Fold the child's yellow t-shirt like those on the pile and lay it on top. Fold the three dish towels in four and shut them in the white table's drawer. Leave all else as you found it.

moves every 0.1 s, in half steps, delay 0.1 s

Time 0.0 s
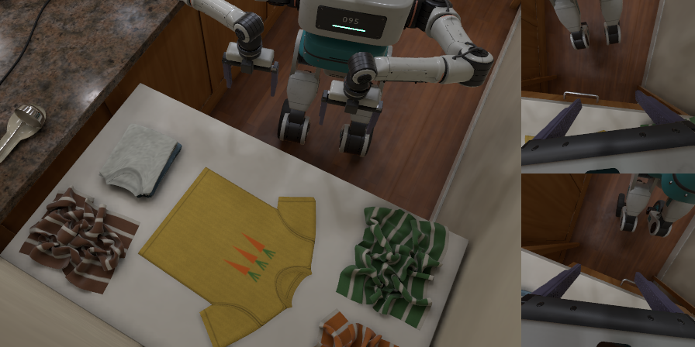C564 R492803471500600500597500476128e443748526 L562798433500600500597500476128e635743444

hold
R500496500 L500496500
R500486500e500486500 L500486500e500486500
R500474500e500472500 L500474500e500472500
R500464500e500462500 L500462500e500462500
R500454500e500458500 L500454500e498458501
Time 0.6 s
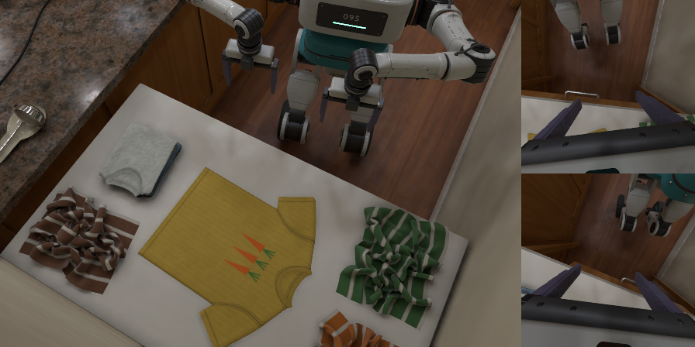C564 R492797471500600500597500476128e443742526 L562792433500600500597500476128e635737444

R500450500e502456499 L500450500e498456501
R500454500e502458499 L500454500e498458501
R500462500e500462500 L500462500e500462500
R500462500e500464500 L500464500e500462500
R500464500e500464500 L500466500e500464500
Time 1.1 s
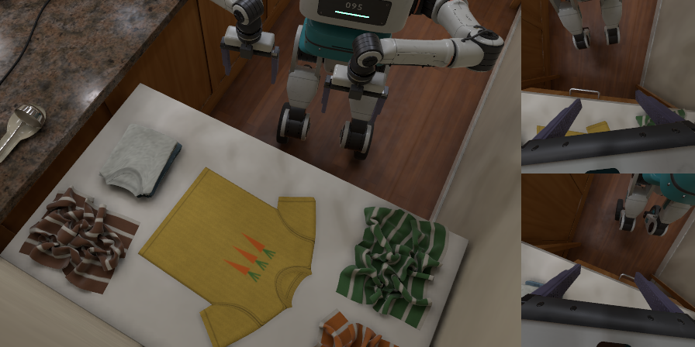C564 R492785471500600500597500476128e443731526 L561780433500600500597500476128e635726444

R500464500e500464500 L500462500e500464500
R500466500e500464500 L500464500e500464500
R500464500e500464500 L500466500e500464500
R500464500e500464500 L500466500e500464500
R500464500e500464500 L500462500e500464500
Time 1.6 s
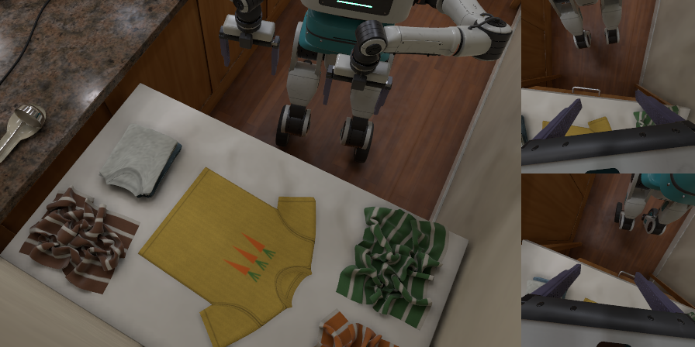C564 R492774471500600500597500476128e443721526 L561770433500600500597500476128e635716444

R500464500e500464500 L500464500e500464500
R500464500e500464500 L500466500e502464499
R500468500e498464501 L500468500e502464499
R500478500e498468501 L500476500e503468497
R500490500e498482501 L500490500
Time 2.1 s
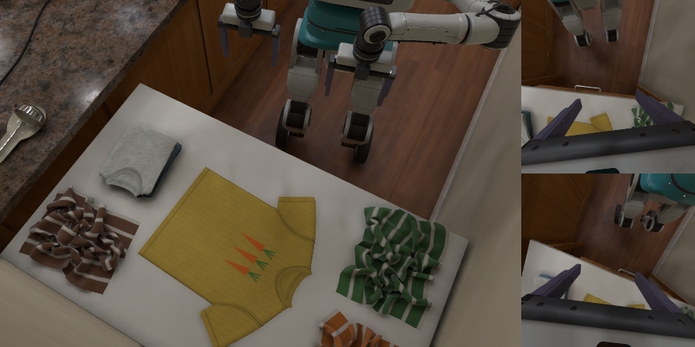C564 R493766471500600500597500476128e443711526 L561761434500600500597500476128e635706444

hold
hold
hold
hold
L500498500
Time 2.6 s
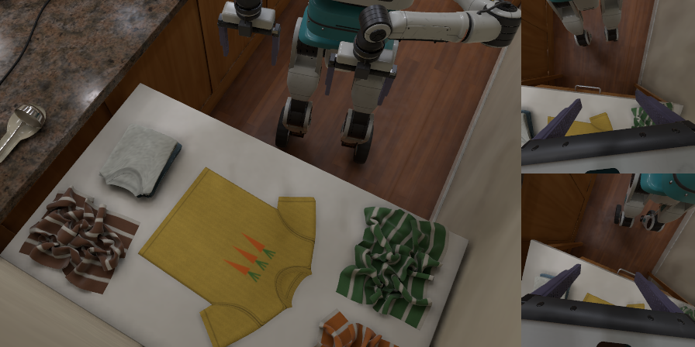C564 R493765471500600500597500476128e443710526 L561761434500600500597500476128e635705444

B505500498
B514500492
B526500486
B537499480
B547499475
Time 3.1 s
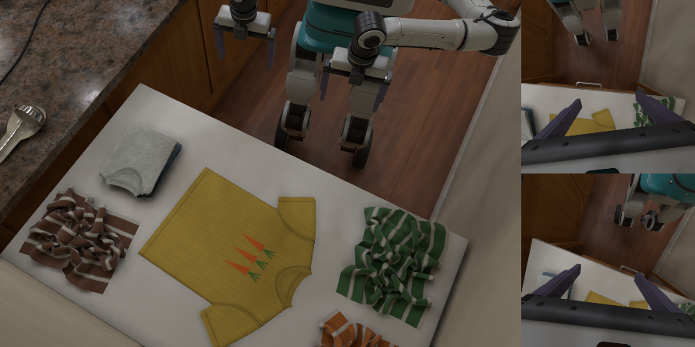C564 R487765464500600500596500472128e439710521 L555760424500600500596500472128e628705431

B554499471
R498500501 B559498468
B562498467
B563498466
B561498467
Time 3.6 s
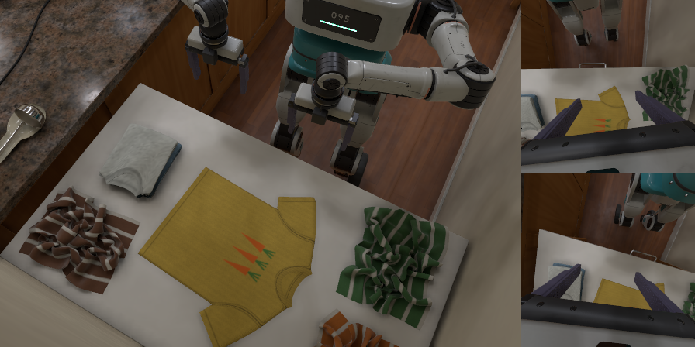C564 R468765444500600500592500461128e428710507 L530760396500600500592500460128e604705394

R500500500 B557498469
B551499472
B543499477
B534499482
R502498501 B523500487
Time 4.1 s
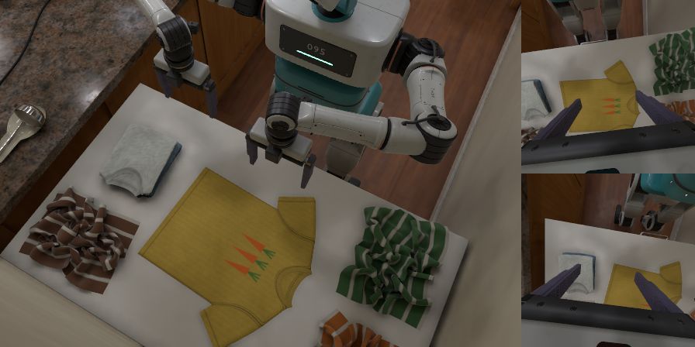C564 R451765430500600500588500452128e417710496 L508761375500600500587500452128e581705366

B511500494
R502498501
hold
hold
hold
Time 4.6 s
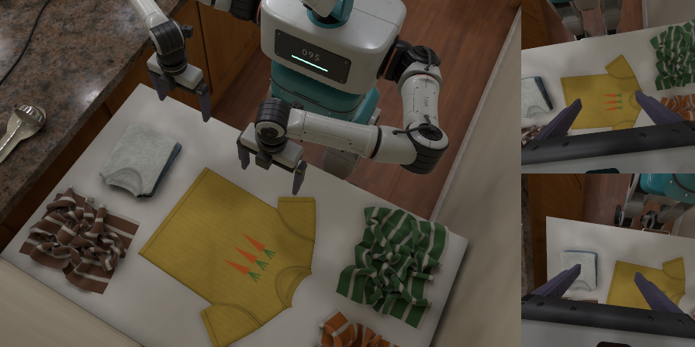C564 R449765428500600500587500451128e416710495 L505760374500600500587500451128e579705364

hold
hold
R499502498500502500460 L502502499500498500460
R500510492500508500460 L508512491500492500460
R501520481500516500460 L516524483500486500460
R502530472500524500500 L524534474500478500500
